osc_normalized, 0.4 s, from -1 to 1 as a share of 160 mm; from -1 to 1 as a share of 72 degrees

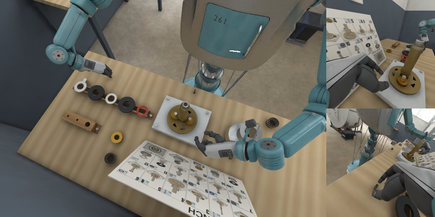R 342 -482 42, -24 -4 -97, -15 99 0, 15, tips 15 25 125, 15 68 125, 6 43 74. L 479 46 101, -44 -54 -72, -79 61 3, 14, tips 15 -26 124, 15 -67 126, 7 -44 74. Base. Camera 643 -20 725, -32 -17 -93, -39 92 -4

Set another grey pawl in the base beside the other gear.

[-0.014, 0.035, -0.028, 0.031, -0.210, 0.020, 0.69, 0.000, 0.000, 0.000, 0.000, 0.000, 0.000, 0.000, 0.000, 0.000, 0.000, 0.000, 0.000, 0.000, 0.000, 0.000, 0.70, 0.000, 0.000, 0.000, 0.000, 0.000, 0.000, 0.000, 0.000, 0.000, 0.000, 0.000, 0.000]
